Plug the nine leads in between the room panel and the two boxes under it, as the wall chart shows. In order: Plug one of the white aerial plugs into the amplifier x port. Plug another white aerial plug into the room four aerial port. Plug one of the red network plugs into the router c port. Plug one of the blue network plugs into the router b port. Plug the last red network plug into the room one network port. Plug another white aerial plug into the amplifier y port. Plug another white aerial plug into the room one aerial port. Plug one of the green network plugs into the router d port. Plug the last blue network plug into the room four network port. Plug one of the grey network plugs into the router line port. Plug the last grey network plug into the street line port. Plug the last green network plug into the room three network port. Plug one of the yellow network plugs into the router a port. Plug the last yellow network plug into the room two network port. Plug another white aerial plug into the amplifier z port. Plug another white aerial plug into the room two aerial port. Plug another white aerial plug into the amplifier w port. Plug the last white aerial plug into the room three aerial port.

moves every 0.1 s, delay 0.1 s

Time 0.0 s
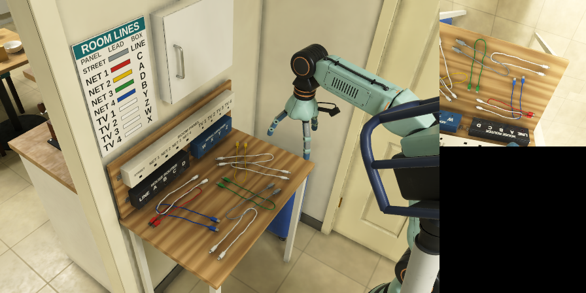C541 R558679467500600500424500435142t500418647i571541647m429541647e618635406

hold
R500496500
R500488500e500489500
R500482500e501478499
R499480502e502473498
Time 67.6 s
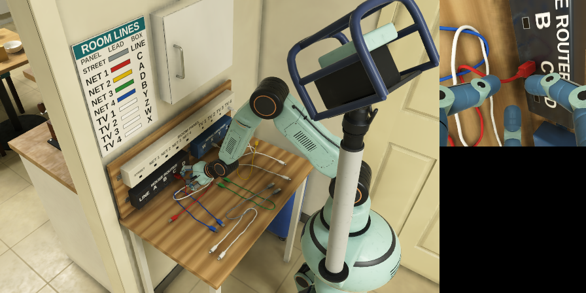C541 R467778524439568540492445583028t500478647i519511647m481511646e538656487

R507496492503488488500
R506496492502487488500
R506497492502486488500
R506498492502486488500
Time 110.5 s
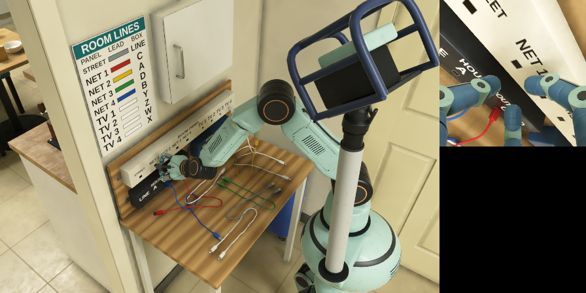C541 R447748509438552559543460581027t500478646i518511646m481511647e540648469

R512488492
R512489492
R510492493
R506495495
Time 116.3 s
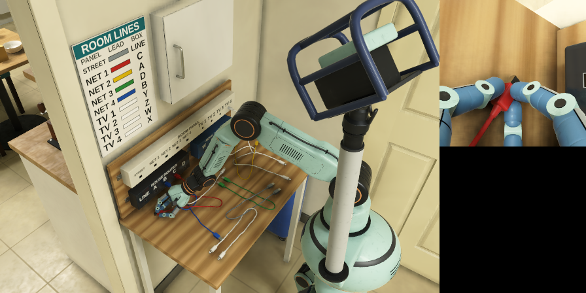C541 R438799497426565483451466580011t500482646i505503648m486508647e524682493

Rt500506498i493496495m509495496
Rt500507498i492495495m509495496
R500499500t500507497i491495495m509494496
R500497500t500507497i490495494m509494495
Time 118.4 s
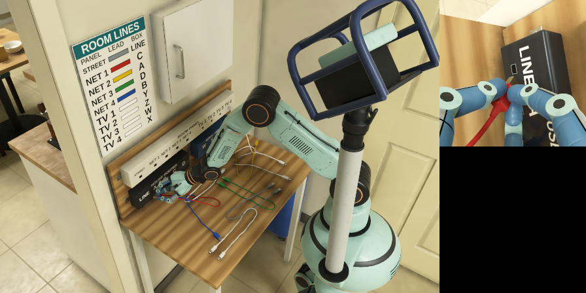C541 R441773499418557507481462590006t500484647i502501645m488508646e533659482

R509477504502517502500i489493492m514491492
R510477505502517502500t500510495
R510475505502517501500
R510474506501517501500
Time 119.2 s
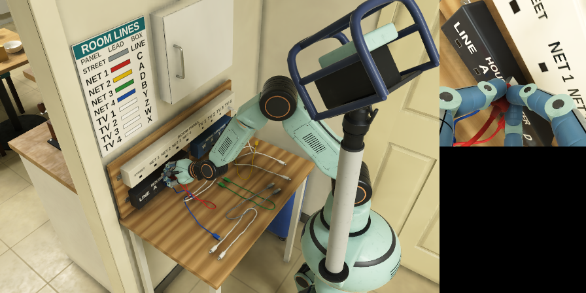C541 R449753506428553545524459588005t500485646i501501645m488508646e542647472

R490496510500506502500t500507497i493496496m510493495
R491499507500504501500
R494499504
R497500502m510493494
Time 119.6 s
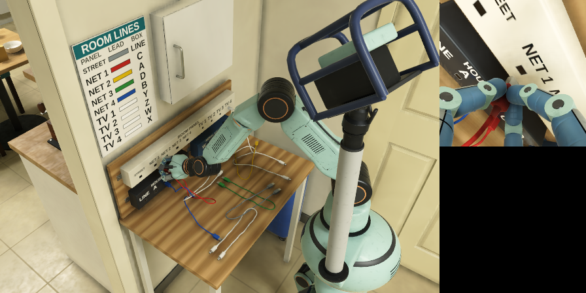C541 R445750510431551552534460585005t500484646i502501645m488508647e540648472

hold
hold
hold
hold
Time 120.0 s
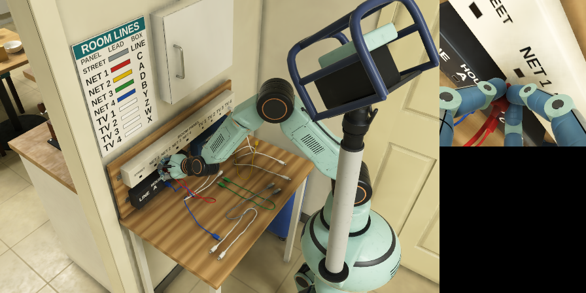C541 R444750511431551552534459585005t500484646i502501645m488508647e540649472

R497499501501502501500
R494498503503503502500
R494500503502502501500
R496500503
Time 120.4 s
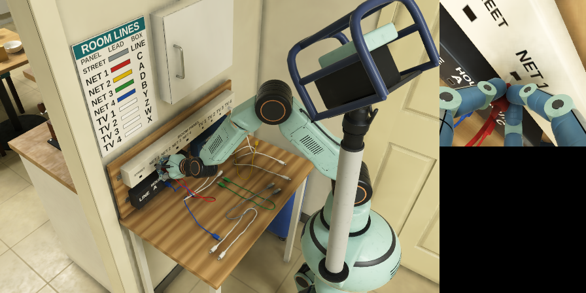C541 R443750512432549555537458583005t500484646i502501645m488508647e538650471

R498500503
R499501502
R498501502
R497501502
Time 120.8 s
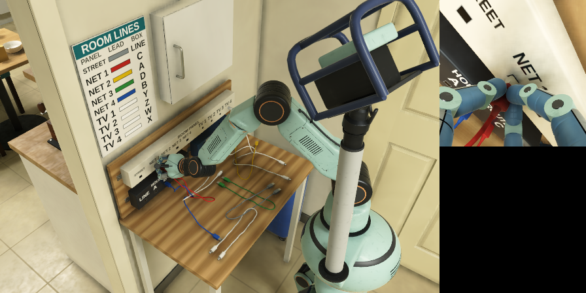C541 R442750513432549555537458583005t500484646i501501645m488508647e538651472

R497500502
R497499502
Ri493496495m511492493
Rt500509496i492496494m512491492
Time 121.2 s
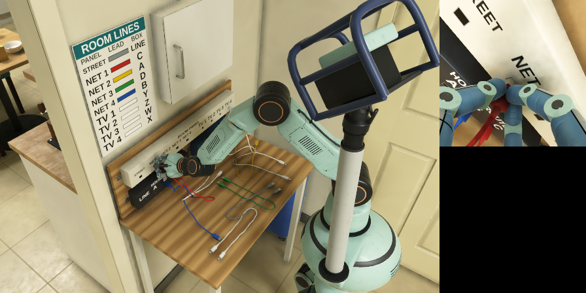C541 R441750513432549555537458583005t500484646i501501645m488508647e537651472

Rt500510495i491495493m513490491
Rt500511495i490495493m514490491
hold
hold
R499501501i491495494
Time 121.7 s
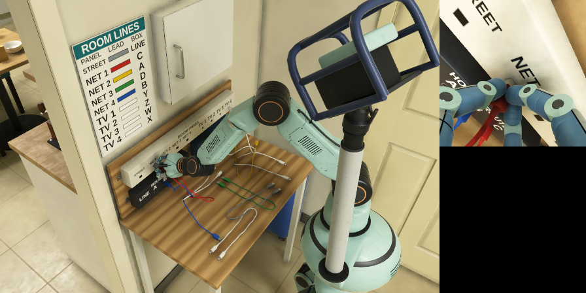C541 R441750513432549555537458583004t500484646i501500645m488507646e537651472

hold
R498501502
R497501503
R496502503
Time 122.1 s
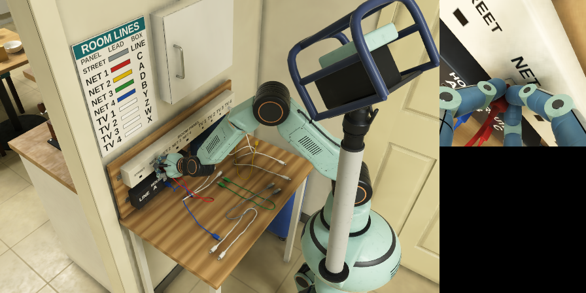C541 R441750514432549555537458583004t500484646i501500645m488507646e537651472

R496502503
hold
R497502503
hold
hold
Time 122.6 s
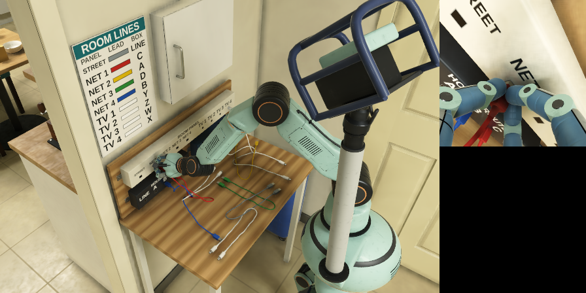C541 R440750514432549555537458583005t500484646i501500645m488507646e537652472

R498502502i492495495m513491492
R499501501t500505498i496498498m507496497
R500500500t500499500i500501500m499500500
R502501498500499500500t500498500i502501500m498501500
R505502497501498499500t500496500i504502500m496502500
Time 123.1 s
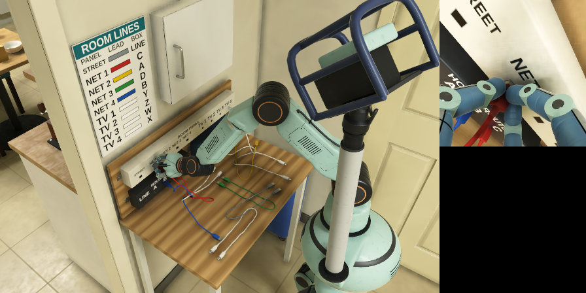C541 R440750514432549555537458583007t500483647i501501645m487508647e537652472

R507503496501497499500t500494499i514508500m495503499
R508503494500497499500t500493500i517510501
R506503496500497498500t500498500i513508501m498501500
R503502497t500502500i506504501
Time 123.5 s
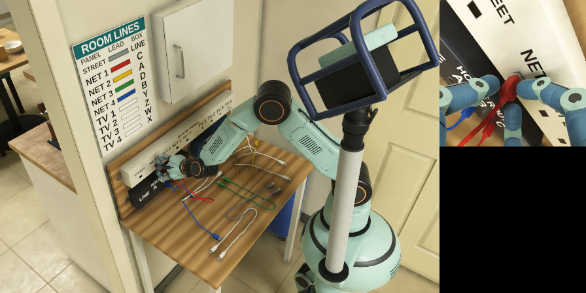C541 R443752512431549552533457584024t500476646i514508645m483510646e538650472

R502501499t500504500i501501501
hold
hold
hold
Rt500505500i496497500m504498500
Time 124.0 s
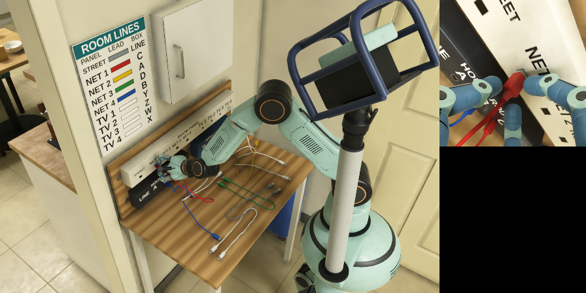C541 R444752511431550552531456584025t500480646i518510647m483510646e538650472

hold
Rt500505500i496497500m504498500
Rt500505500i495498500m504497500
Rt500505500i495498500m504497500
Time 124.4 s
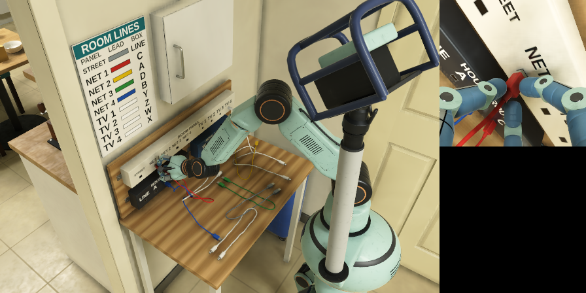C541 R444752511431550552531456584016t500485647i514508647m486508646e538650472

Rt500499500i495498500m504497500
R500500500t500499500i495497500m504497500
Ri495497500m500500499
Ri495497500
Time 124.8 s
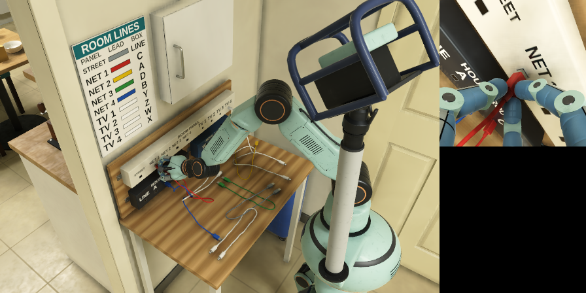C541 R444752511431550552531456584009t500485647i509505647m489506647e538650472

Rt500504498i496497497m505497497
Rt500507497i493496495m509495496
hold
Rt500505498
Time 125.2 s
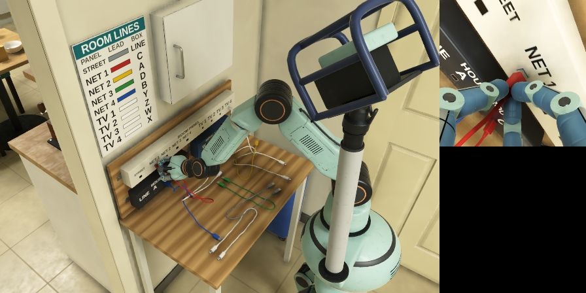C541 R444752511431550552531456584005t500487646i506504646m490505646e538650472

R499499500
R499498501
R497498502
R496498502
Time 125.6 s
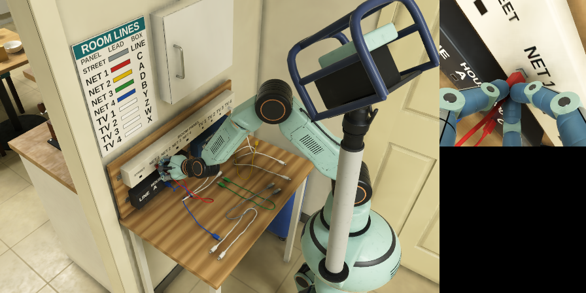C541 R444751511431550552531456584004t500487646i505503645m489505646e539650472

R495498503
R493498505
R492499506
R491499506
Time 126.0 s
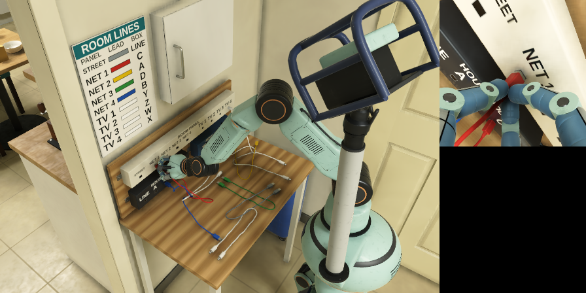C541 R443751511431551552531456584004t500486647i503502644m488503646e539650472

R491498507
R491497507
hold
R493498506
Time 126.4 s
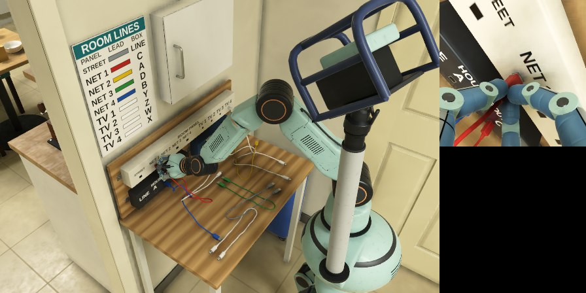C541 R443750512431551551531456585004t500486646i503501644m488504646e539650472

R494499505
R496501504
R498502503
R499501502
